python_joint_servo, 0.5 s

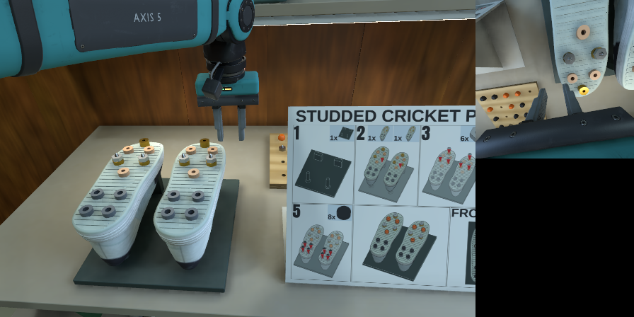R joints 43 -8 106 2 80 -30, 452 -354 179, 5 -1 -100, 23 97 0, 31. Base. Camera -83 -265 478, 82 -15 -55, -21 -98 -5
arm.servo_j([0.747, -0.131, 1.841, 0.027, 1.389, -0.521])
arm.gripper.move(0.031)
base.move(0.000, 0.000, 0.000)

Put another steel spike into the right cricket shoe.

arm.servo_j([0.784, -0.016, 1.835, 0.071, 1.203, -0.955])
